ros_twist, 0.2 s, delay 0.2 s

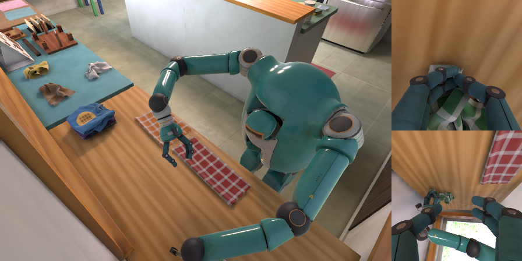R 469 -49 1007, -3 66 -75, -98 -18 -12, 49, tips 0 -34 145, 12 33 147, -12 33 146. L 596 271 810, 1 0 -100, -85 -52 0, 0, tips 0 4 141, 12 -5 144, -12 -6 144. Base. Camera 677 438 1761, -33 -58 -74, -87 49 0

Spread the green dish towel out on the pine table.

right_twist: {linear: {x: 0.000, y: 0.000, z: 0.000}, angular: {x: 0.00, y: 0.00, z: 0.00}}
right_gripper: {position: 0.049}
right_thumb: {thumb_x: 0.000, thumb_y: 0.000, thumb_z: 0.000}
right_index: {index_x: 0.000, index_y: 0.000, index_z: 0.000}
right_middle: {middle_x: 0.000, middle_y: 0.000, middle_z: 0.000}
left_twist: {linear: {x: -0.020, y: -0.023, z: 0.070}, angular: {x: 0.00, y: 0.00, z: 0.00}}
left_gripper: {position: 0.000}
left_thumb: {thumb_x: 0.000, thumb_y: 0.000, thumb_z: 0.000}
left_index: {index_x: 0.000, index_y: 0.000, index_z: 0.000}
left_middle: {middle_x: 0.000, middle_y: 0.000, middle_z: 0.000}
cmd_vel: {linear: {x: 0.000, y: 0.000}, angular: {z: 0.00}}
